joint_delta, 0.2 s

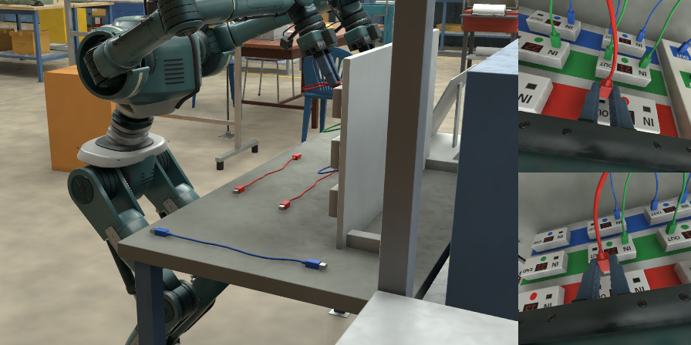R joints 118 17 -99 83 -89 80 -115, 566 -42 300, 47 0 -88, 0 100 1, 15. L joints 114 23 -99 74 -90 78 -129, 621 115 300, 47 -1 -89, 1 100 -1, 15. Torso joints 309. Base. Camera 1137 -1523 555, -44 85 -29, 89 46 0

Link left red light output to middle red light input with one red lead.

R500500500500500500500485 L493486501468500496480485 B500500500
